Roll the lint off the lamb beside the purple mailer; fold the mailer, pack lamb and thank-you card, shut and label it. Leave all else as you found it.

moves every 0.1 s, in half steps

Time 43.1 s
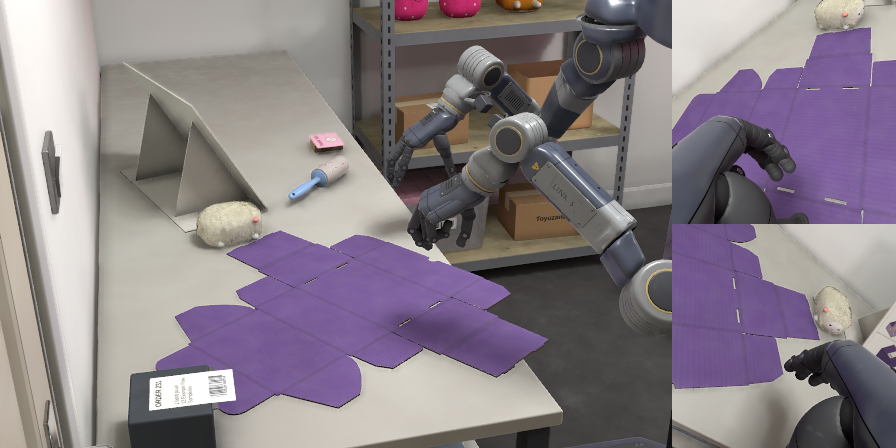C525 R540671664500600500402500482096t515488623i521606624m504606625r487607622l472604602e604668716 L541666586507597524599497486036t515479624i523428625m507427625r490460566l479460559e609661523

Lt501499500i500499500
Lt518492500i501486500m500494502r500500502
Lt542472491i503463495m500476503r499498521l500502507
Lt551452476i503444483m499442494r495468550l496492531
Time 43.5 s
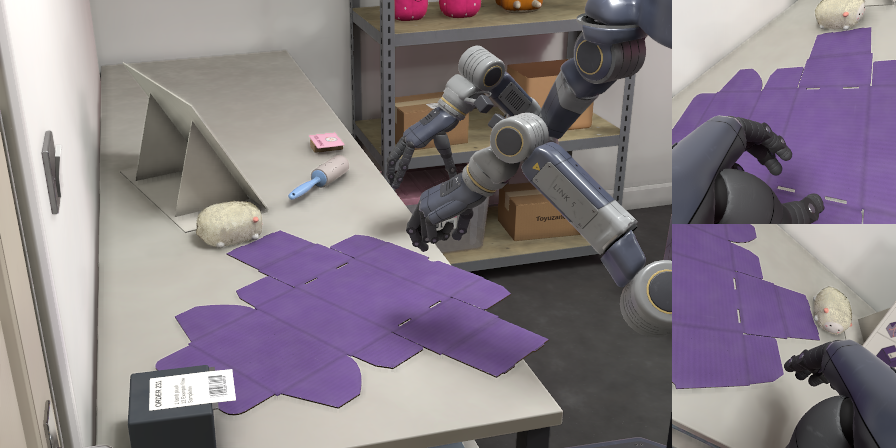C525 R540671664500600500402500482096t515488623i521606624m504606625r487607622l472604602e604668716 L541666586507597524599497486041t544465622i525404624m507413629r490461578l479462563e609661523

Lt535438460i502447476m498430478r493416543l487456544
Lt503440456m498452480r493399510l479422522
Lt486460470m498475481r496424482l482428500
Lt491484486m499492492l491462488
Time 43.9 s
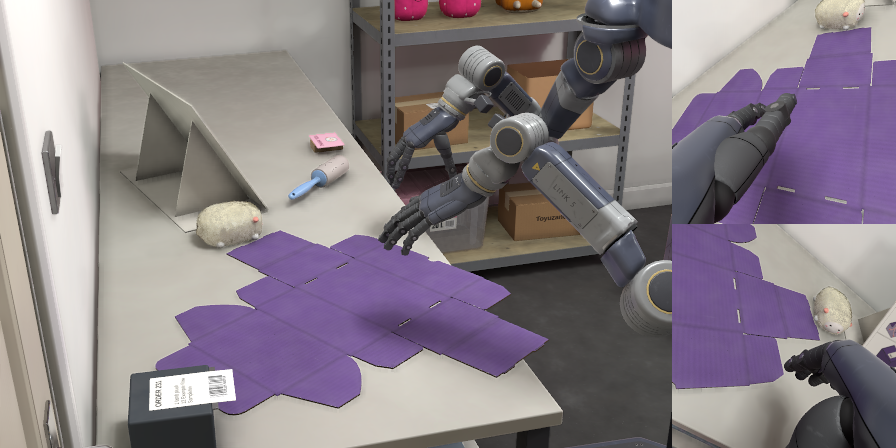C525 R540671664500600500402500482096t515488623i521606624m504606625r487607622l472604602e604668716 L541666586507597524599497486028t560399576i527361602m505352607r482360602l459386594e609661523

Lt496500501i496512510m499505504r500494495l500491494
Lt497515510i490542525m499547521r501522515l502506504
Lt487528514i491572525m500592504r504575516l509543511
Lt476541508i494573513m502594465r507598481l516573489
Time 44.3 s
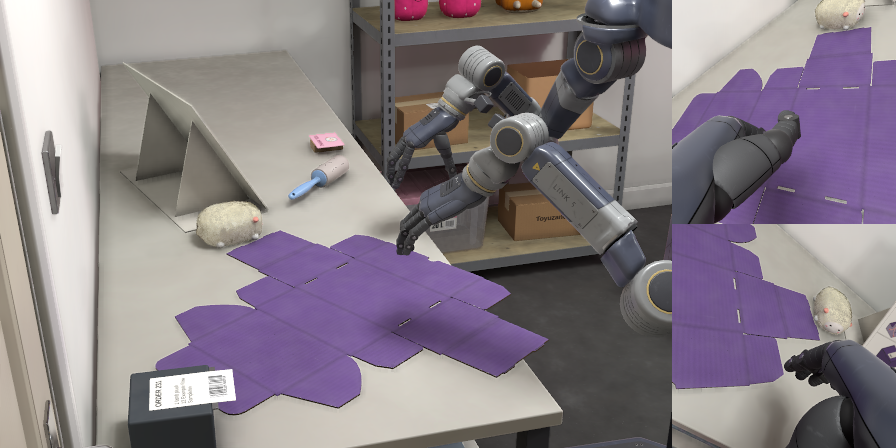C525 R540671664500600500402500482096t515488623i521606624m504606625r487607622l472604602e604668716 L541666586507597524599497486000t551417587i517412628m503419622r484405620l463409603e609661523

Lt468544496i500554500m503560453r507576452l516567465
Lt476531495i501525496m502519466r504533454l515533457
Lt486515494l507506476
Lt494504497i500501500m500501494r500501493l501500492
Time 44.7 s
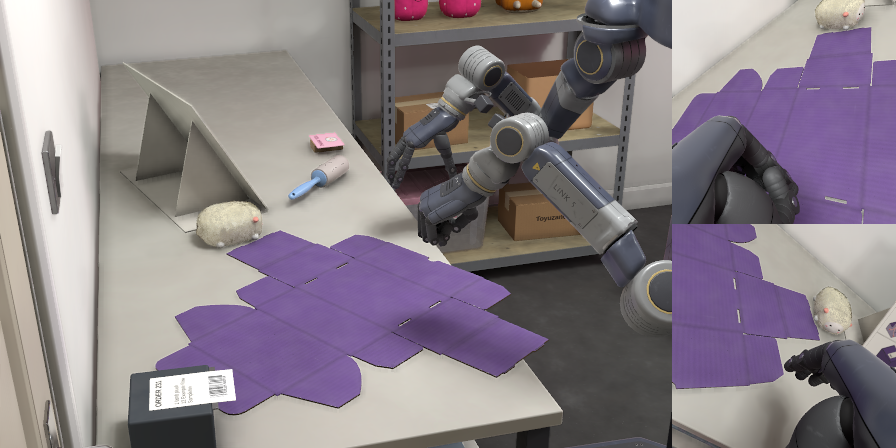C525 R540671664500600500402500482096t515488623i521606624m504606625r487607622l472604602e604668716 L541666586507597524599497486000t524454583i517450625m506457578r490460570l478461562e609661523

Rt501500500i500501500 Lt498502499m500500496r500500496l500500497
Rt520512503i501507497m500504500r500501500 Lt498502499i500502499
Rt550542495i502517492m500514497r499509497l499502499
Rt559572477i504532479m500534488r498516493l495508495 Lt498501498
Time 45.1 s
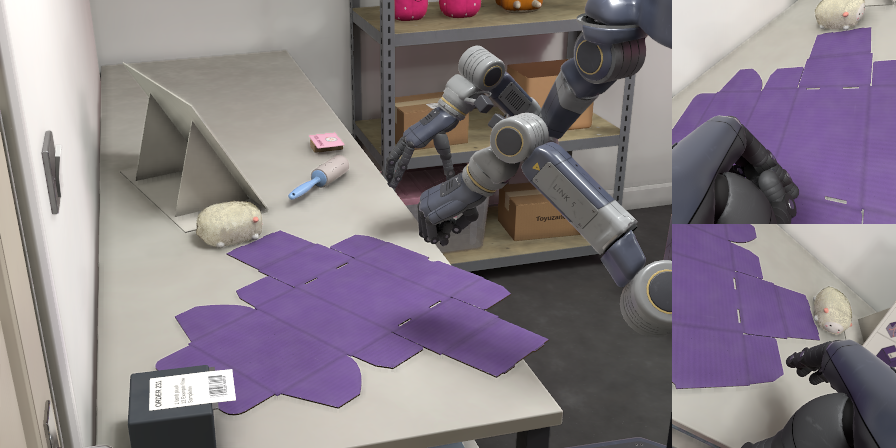C525 R540671664500600500402500482096t536499625i522611622m504611625r487609621l472605602e604668716 L541666586507597524599497486000t522456582i517452624m506457575r490460566l478461560e609661523

Rt536590458i505530478m500534485r496530483l491514489 Li500501500
Rt496580455m501529482l490515486 Li500502500
Rt479550470r497520484 Li500501500
Rt483520489i500504495m500508493l496506493 Li500499500
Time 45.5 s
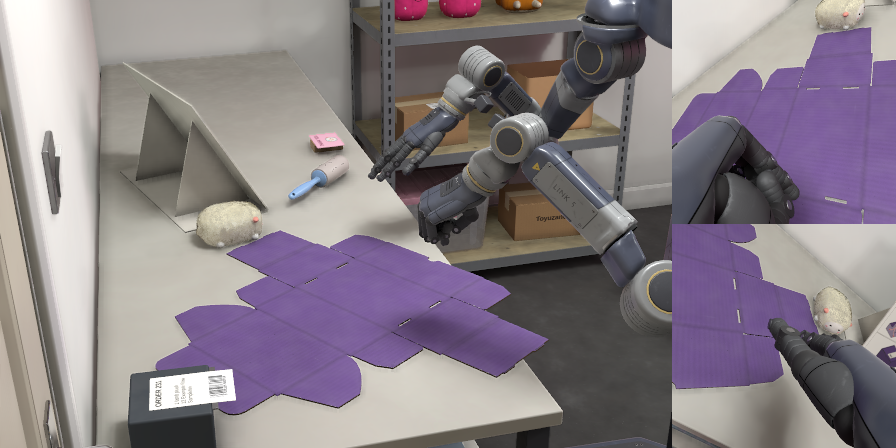C525 R540671664500600500402500482032t566596579i526637604m505649607r483639604l462619591e604668716 L541666586507597524599497486000t521456580i517453624m506457575r490460566l478461560e609661523

Rt493502501i496491508m499493506r499503497l498502497 Li500499500
Rt495486510i491462522m499454521r500478514l500491507
Rt487471513i491430523m500408505r504426516l506454517
Rt476459507i495428513m502406466r507402481l514425494 Li500498501
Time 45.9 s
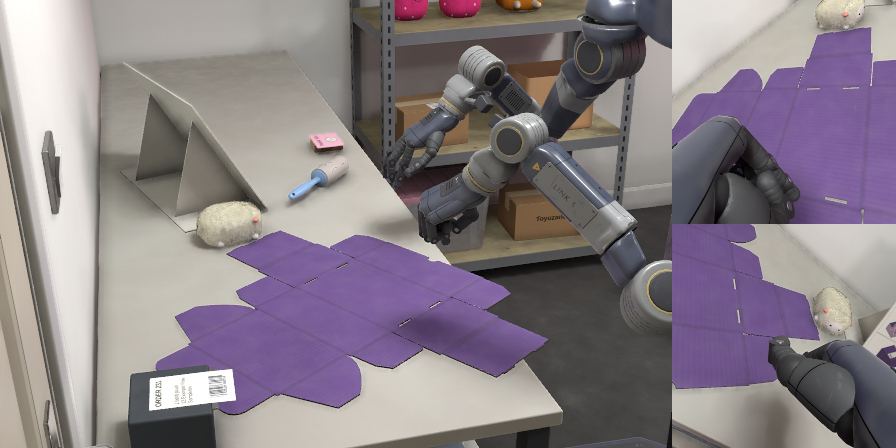C525 R540671664500600500402500482000t550583588i516589628m503582623r485595620l463593606e604668716 L541666586507597524599497486000t521456580i518455624m506457575r490460566l478461560e609661523

Rt469456495i499446500m503439449r507423454l515432465
Rt476468493i501474496l517466454
Rt486483494l507494472
Rt495496497i501496499r500499493l501500492
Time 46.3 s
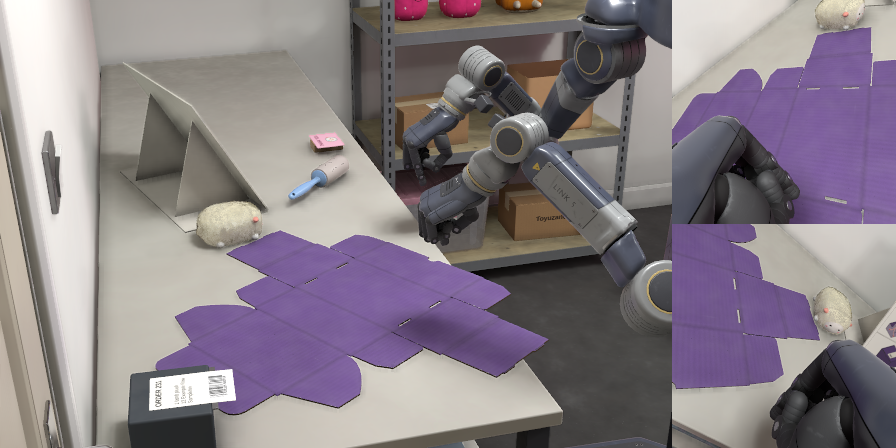C525 R540671664500600500402500482000t523546582i517550625m506543575r490539571l477539561e604668716 L541666586507597524599497486000t521456580i518453624m506457575r490460566l478461560e609661523

R496500499500496502500t497498498i500497499r500501495l500500497 L501502496500500502500
R476508500497484506500 L499510484497502508500
R458518499493472507500 L495520471496502511500
R450520497490468510500 L494524464495502515500
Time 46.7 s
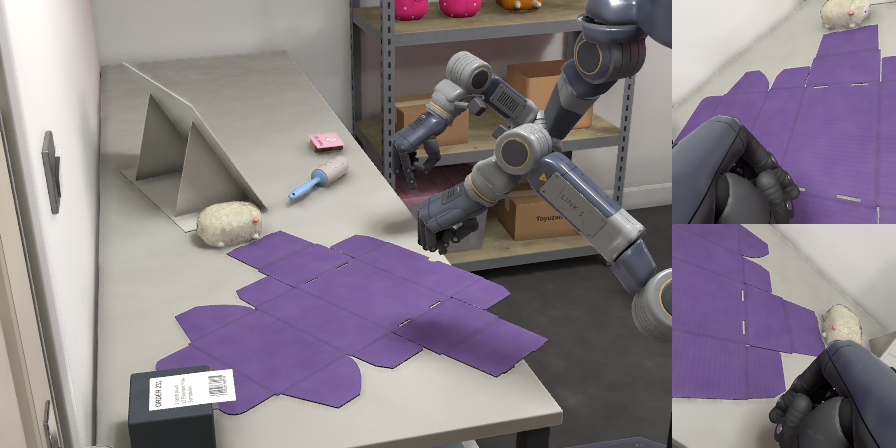C525 R533673663497600496405496468000t521544580i517548624m506543574r490540566l477539560e606669716 L540669581501598522599502485000t521456580i518453624m506457575r490460566l478461560e613663522

R447520499492468513500 L494526464495502515500
R449520499492466511500 L494524464495502515500
R449520499492466511500 L494524464495502515500
R448518497490466510500 L494524464493502515500
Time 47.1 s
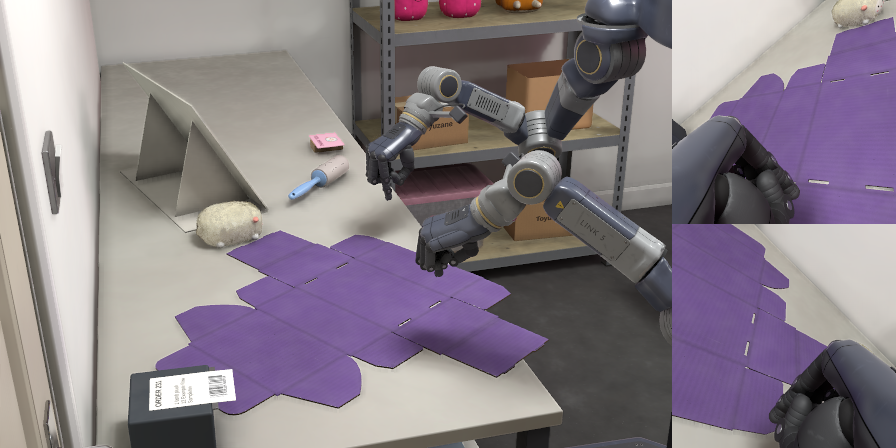C525 R521678663491599488417486446000t521544580i517548624m506543574r490540566l477539559e606669716 L538675573490598518598513483000t521456580i518453624m506457575r490460566l478461560e624669523

R448518497490466510500 L494526464493502515500
R447520499492468513500e473484505 L494526464495502515500e545518508
R447520499492468513500 L494524464495502515500
R450520497492466511500 L494524464495502515500
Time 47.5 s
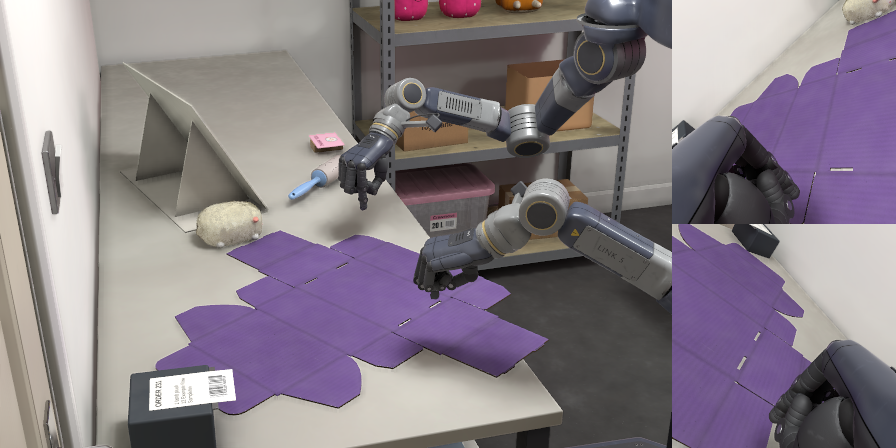C525 R509682662488597479435476428000t521544580i517548624m506543574r490540566l477539559e600666716 L536681565479597514595524480000t521456580i518453624m506457575r490460566l478461560e634674525

R448520497492466511500 L492526464495502515500
R447520499492466511500 L494526464496502513500
R447522499492466511500 L494526464495502515500
R447520499492468511500 L494526464493502515500
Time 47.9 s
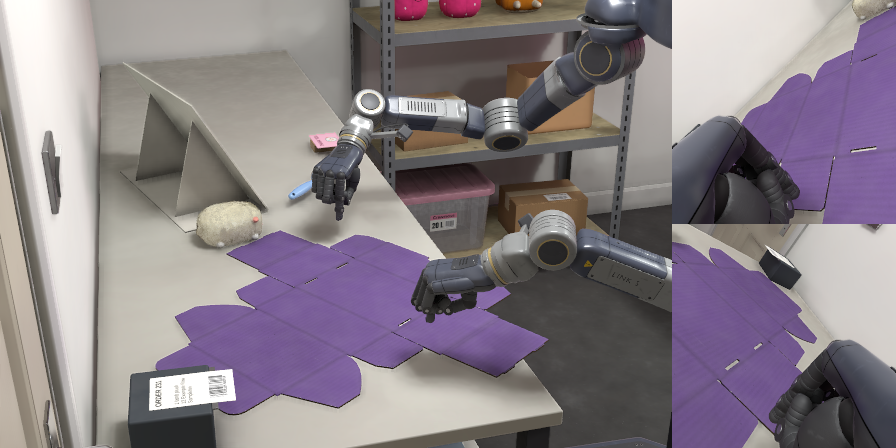C525 R498687661488595470455468417000t521544580i517548624m506543574r490540566l477539559e588661713 L534686558469594512592533478000t521456580i518453624m506457575r490460566l478461560e642678530

R453518500492470511500 L496522467496502513500
R474510499495482507500 L498512479
L501504494500500502500
hold
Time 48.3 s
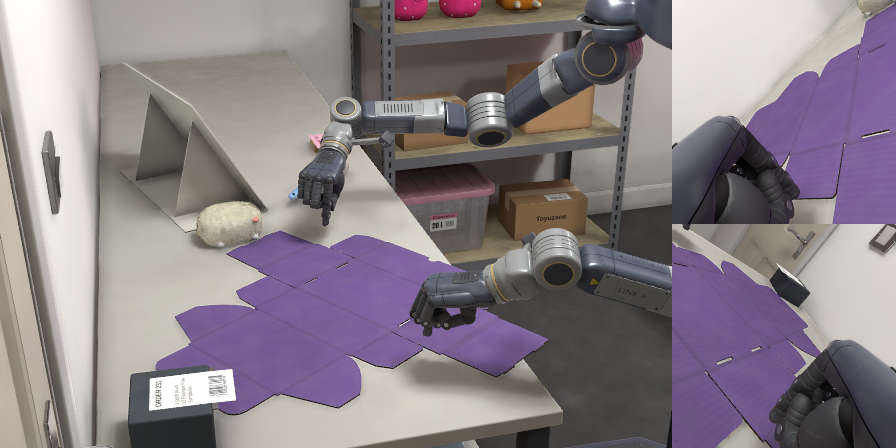C525 R491689660488593464469462413000t521544580i517548624m506543574r490540566l477539559e579656708 L532689553464593510590538476000t521456580i518453624m506457575r490460566l478461560e646679532

hold
L502498500
hold
hold
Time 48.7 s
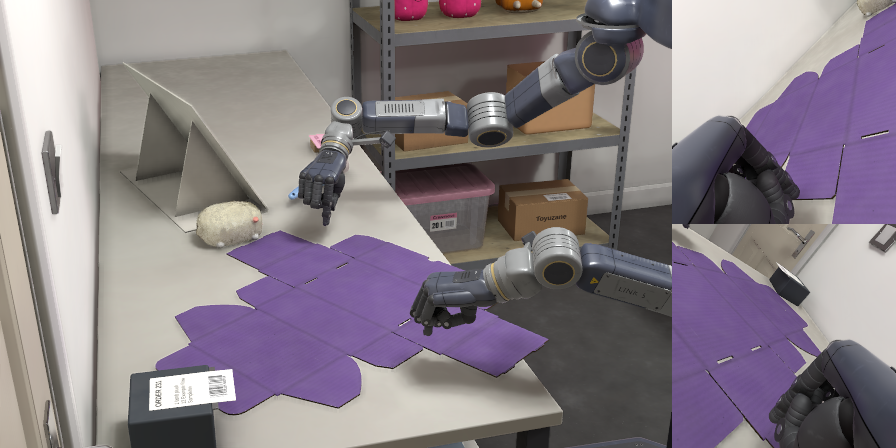C525 R491689661488593465469463413000t521544580i517548624m506543574r490540566l477539559e579656708 L532689554464593510590537477000t521456580i518453624m506457575r490460566l478461560e646679532

L502500500
R504498501
hold
hold
R502504498 L502504502
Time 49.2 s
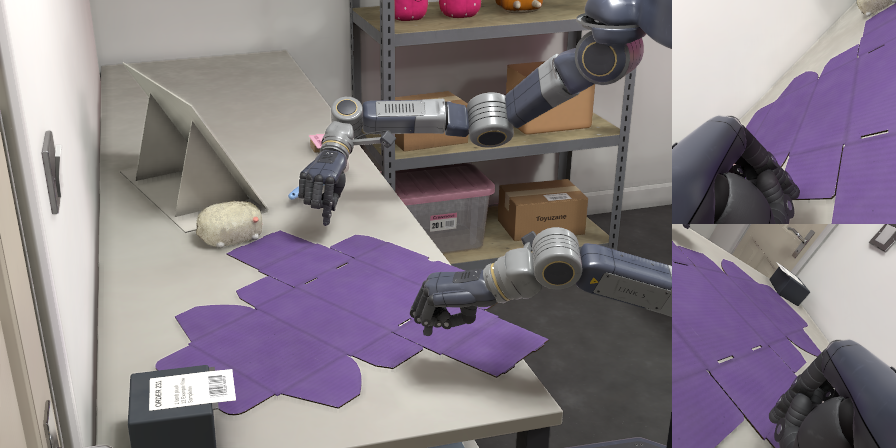C525 R492689661488593465469463413000t521544580i517548624m506543574r490540566l477539559e579656708 L532689554464593510590537477000t521456580i518453624m506457575r490460566l478461560e646679532

R503530496 L503532505
R505556493 L505558507e518512526
R505554495 L505552507
R502534498 L504532503
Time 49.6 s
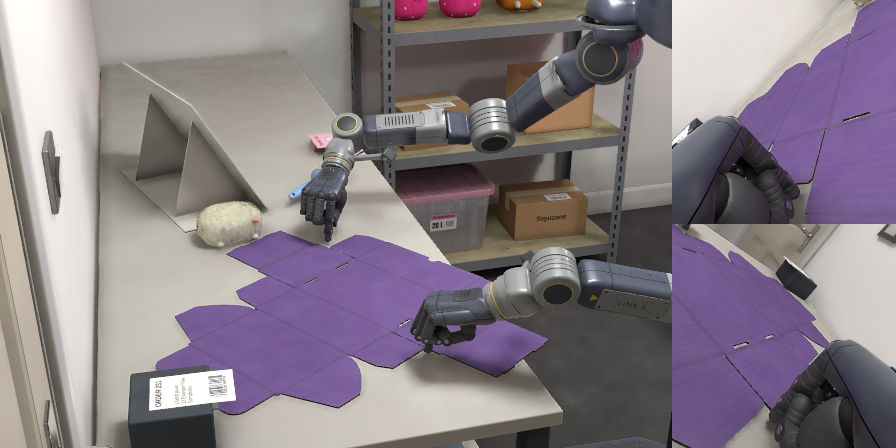C525 R492699660488593465469463413000t521544580i517548624m506543574r490540566l477539559e579659706 L533699555464593510590537477000t521456580i518453624m506457575r490460566l478461560e649681536

R502514500 L502514500
L502510498i499499500
R502508498i500498499
hold
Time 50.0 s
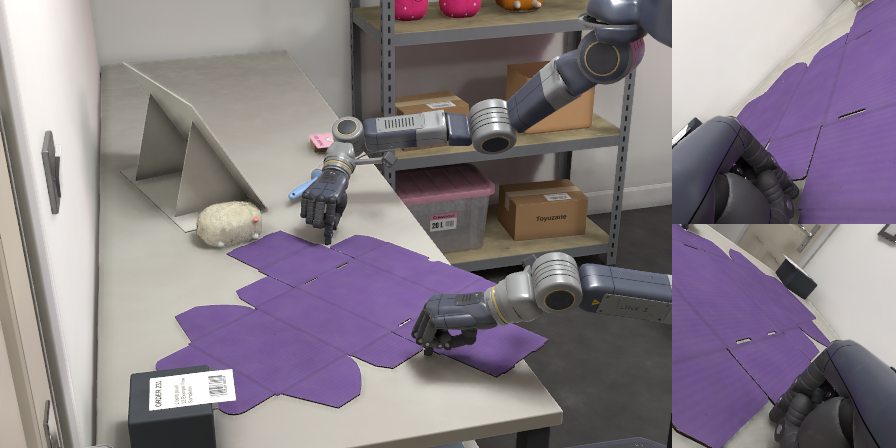C525 R492699660487592464469462413000t521544580i517549625m506543574r490540566l477539559e579659705 L533700555463592510589538477000t521456580i517452624m506457575r490460566l478461560e649681537

Ri500499500 L500508500i499498501
R501504492i500501500 L501504504
R502498486 L500502510i499498501
R503498482i500499500 L499502516i499500500
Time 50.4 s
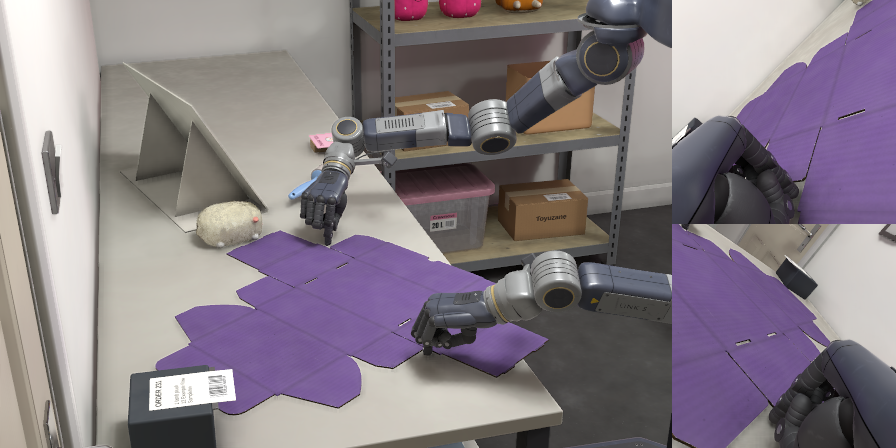C525 R492699659487593465469462413000t521544580i517548624m506543574r490540566l477539559e579659705 L533699556463592510590538477000t521456580i517451625m506457575r490460566l478461560e649682538

R502498486i500503501 L501502514i500501500
R510498492i500502501e505500507 L501502508
R517498497i500499500 L498502500
R529498499i500501500 L491504492
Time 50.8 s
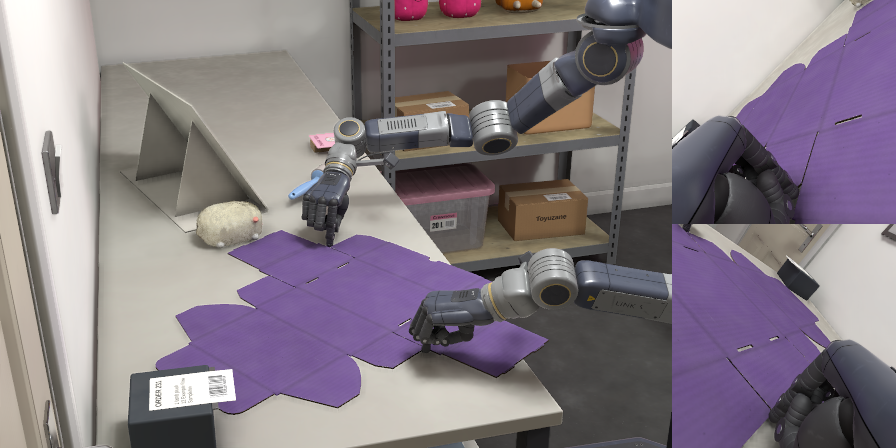C525 R493699657487593465468463413000t521544580i517548624m506543574r490540566l477539559e581660706 L532699557463593510590538477000t521456580i517453624m506457575r490460566l478461560e648682538

R541500499i500498499 L485504483
R551500497 L478504476i500499500
R558500496 L468504472
R560500492 L461504471i499497501
